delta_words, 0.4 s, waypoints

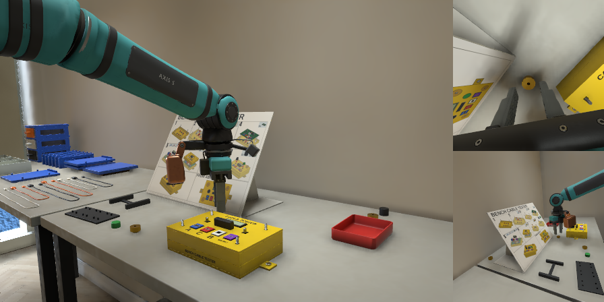R -23 235 792, 0 100 0, 14 0 -99, 36. Camera 281, 0 13 99, 100 3 0

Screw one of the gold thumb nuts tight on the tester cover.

R right 1 down 28 tipaway 0
